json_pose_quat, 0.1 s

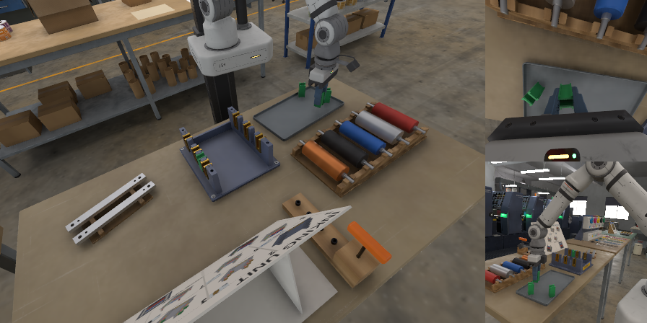R 565 191 56, -1 0 -100, 51 -86 0, 22. Base. Camera 1176 -272 552, -66 17 -73, 35 93 -9
{"arm": {"position": [0.565, 0.191, 0.056], "rotation": [0.001, 0.965, 0.262, -0.004], "gripper": 0.022}, "base": [0.000, 0.000, 0.000]}

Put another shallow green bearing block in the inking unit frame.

{"arm": {"position": [0.565, 0.187, 0.096], "rotation": [0.001, 0.966, 0.258, -0.004], "gripper": 0.000}}
